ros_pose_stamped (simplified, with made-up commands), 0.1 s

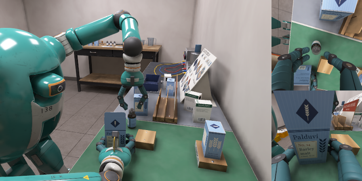R 443 -74 41, -17 97 -18, 98 18 1, 64, tips 0 -55 147, 12 26 150, -12 26 150. L 452 79 103, 0 0 -100, 98 21 0, 38, tips 0 28 146, 12 -27 146, -12 -27 146. Base. Camera 599 -563 411, -19 92 -35, 98 21 1
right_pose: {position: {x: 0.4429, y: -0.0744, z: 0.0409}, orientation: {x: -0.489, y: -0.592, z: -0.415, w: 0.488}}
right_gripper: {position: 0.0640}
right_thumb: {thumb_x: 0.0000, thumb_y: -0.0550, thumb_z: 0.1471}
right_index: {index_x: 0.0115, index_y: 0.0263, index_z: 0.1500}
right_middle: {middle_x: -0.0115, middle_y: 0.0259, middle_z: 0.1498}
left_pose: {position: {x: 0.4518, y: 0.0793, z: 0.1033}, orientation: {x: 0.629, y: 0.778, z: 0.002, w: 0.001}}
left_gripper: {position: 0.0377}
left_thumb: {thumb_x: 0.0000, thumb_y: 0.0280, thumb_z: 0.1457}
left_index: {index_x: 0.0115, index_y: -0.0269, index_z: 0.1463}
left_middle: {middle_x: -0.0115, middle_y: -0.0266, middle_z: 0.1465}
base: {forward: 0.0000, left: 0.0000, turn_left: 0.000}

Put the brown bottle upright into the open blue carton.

right_pose: {position: {x: 0.4430, y: -0.0745, z: 0.0411}, orientation: {x: -0.489, y: -0.592, z: -0.416, w: 0.488}}
right_gripper: {position: 0.0491}
right_thumb: {thumb_x: 0.0000, thumb_y: -0.0470, thumb_z: 0.1479}
right_index: {index_x: 0.0115, index_y: 0.0206, index_z: 0.1491}
right_middle: {middle_x: -0.0115, middle_y: 0.0187, middle_z: 0.1480}
left_pose: {position: {x: 0.4515, y: 0.0799, z: 0.0878}, orientation: {x: 0.629, y: 0.778, z: 0.002, w: 0.001}}
left_gripper: {position: 0.0375}
left_thumb: {thumb_x: 0.0000, thumb_y: 0.0278, thumb_z: 0.1449}
left_index: {index_x: 0.0115, index_y: -0.0270, index_z: 0.1463}
left_middle: {middle_x: -0.0115, middle_y: -0.0267, middle_z: 0.1464}
base: {forward: 0.0000, left: 0.0001, turn_left: 0.000}
